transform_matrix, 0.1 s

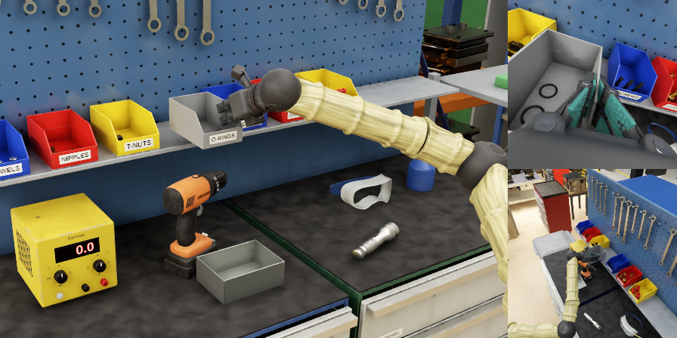R 752 -745 346, 63 -62 -47, -70 -71 0, 3. Camera 383 798 877, 18 -90 -39, -98 -20 2
matrix: 0.331 -0.705 0.627 0.752 -0.332 -0.709 -0.622 -0.745 0.883 -0.003 -0.469 0.346; gripper: 0.003

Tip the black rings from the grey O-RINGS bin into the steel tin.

matrix: 0.326 -0.714 0.619 0.720 -0.373 -0.699 -0.610 -0.707 0.869 -0.033 -0.494 0.354; gripper: 0.000
